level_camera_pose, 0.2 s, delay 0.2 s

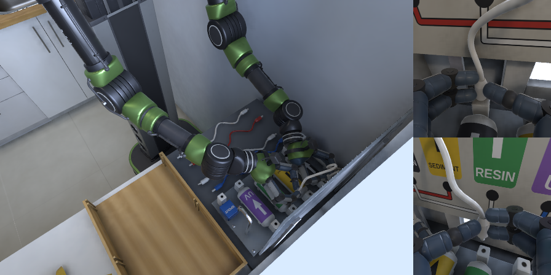R 217 647 248, 79 27 -55, -54 -11 -83, 5, tips 0 -10 127, 12 12 131, -12 12 132. L 340 718 320, 69 26 -67, -71 10 -70, 5, tips 0 10 126, 12 -12 131, -12 -13 132. Base. Camera 808, -3 83 55, 100 4 0
R554662312579527445446489417005t500500500i500500500m500500500 L585680330569526433429510430005t500500500i500500500m500500500 B500500500

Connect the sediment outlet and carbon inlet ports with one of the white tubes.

R554662312579527445446489417000t500511494i500489494m500487493 L585684331569527433429510430000t500485490i500515491m500517489
